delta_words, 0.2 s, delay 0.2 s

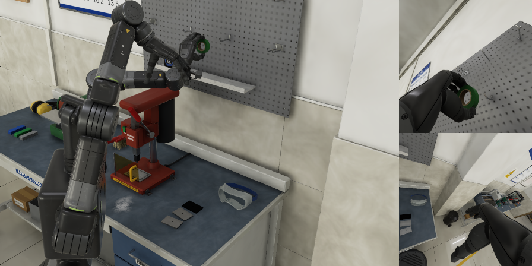R -92 446 1240, 0 100 0, 99 0 12, 96, tips 15 -12 123, 21 106 124, 4 106 125, -13 107 122, -28 104 102. L 22 501 1820, 55 8 83, 9 99 -15, 54, tips 15 -12 124, 21 -80 125, 4 -82 126, -13 -75 121, -27 -77 109. Camera 1152, 1 45 89, 100 -2 0

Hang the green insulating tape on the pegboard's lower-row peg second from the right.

R right 0 tipaway 0 L right 31 up 8 away 24 tipaway 1 cw 1 tipright 1 close 15t501482498i500509499m500507499r500501500l500500500
